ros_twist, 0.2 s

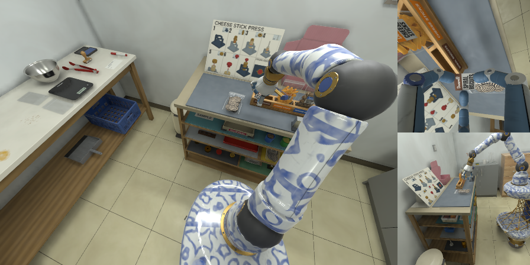R 611 -129 916, 37 -10 -92, -18 97 -18, 37, tips 0 -26 133, 24 14 133, -23 14 133. Base. Camera 12 154 1437, 58 2 -82, 4 -100 0

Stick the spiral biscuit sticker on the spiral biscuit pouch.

twist: {linear: {x: 0.103, y: 0.188, z: -0.033}, angular: {x: -0.04, y: 0.68, z: 0.82}}
gripper: {position: 0.037}
thumb: {thumb_x: 0.000, thumb_y: 0.000, thumb_z: 0.000}
index: {index_x: 0.000, index_y: 0.000, index_z: 0.000}
middle: {middle_x: 0.000, middle_y: 0.000, middle_z: 0.000}
cmd_vel: {linear: {x: 0.000, y: 0.000}, angular: {z: 0.00}}
